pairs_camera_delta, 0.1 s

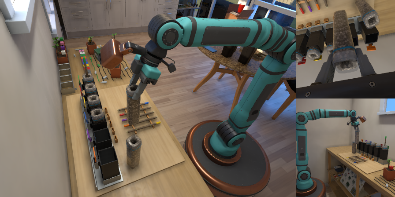R -52 -24 596, -45 76 46, 41 64 -65, 41. Camera 1490, 8 -74 -67

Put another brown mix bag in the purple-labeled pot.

position x=-54 y=+7 z=-40 rotation rx=-0.2 ry=+0.3 rz=+1.1 grip=-3
